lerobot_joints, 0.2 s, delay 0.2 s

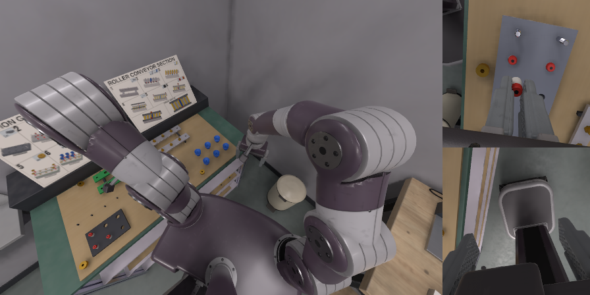R joints -38 19 9 109 0 43 38, 348 36 1062, 0 0 -100, 0 -100 0, 94. L joints 81 -2 26 134 -2 22 -105, 92 412 1016, -1 0 -100, 43 90 0, 12. Torso joints 764. Base. Camera 6 29 1628, 51 21 -83, 38 -92 0
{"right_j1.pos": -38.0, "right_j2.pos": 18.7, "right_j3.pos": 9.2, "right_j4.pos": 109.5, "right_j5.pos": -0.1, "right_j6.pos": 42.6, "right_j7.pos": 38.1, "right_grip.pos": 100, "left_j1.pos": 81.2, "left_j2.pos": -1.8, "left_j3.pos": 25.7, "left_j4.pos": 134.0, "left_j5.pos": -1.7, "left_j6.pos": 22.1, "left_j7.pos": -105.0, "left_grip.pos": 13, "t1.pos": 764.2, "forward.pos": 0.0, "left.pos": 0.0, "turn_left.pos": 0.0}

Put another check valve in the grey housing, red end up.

{"right_j1.pos": -38.0, "right_j2.pos": 18.7, "right_j3.pos": 9.2, "right_j4.pos": 109.5, "right_j5.pos": 0.0, "right_j6.pos": 42.6, "right_j7.pos": 38.0, "right_grip.pos": 100, "left_j1.pos": 69.0, "left_j2.pos": 2.3, "left_j3.pos": 32.0, "left_j4.pos": 134.7, "left_j5.pos": 0.8, "left_j6.pos": 11.3, "left_j7.pos": -95.3, "left_grip.pos": 0, "t1.pos": 764.2, "forward.pos": 0.0, "left.pos": 0.0, "turn_left.pos": 0.0}
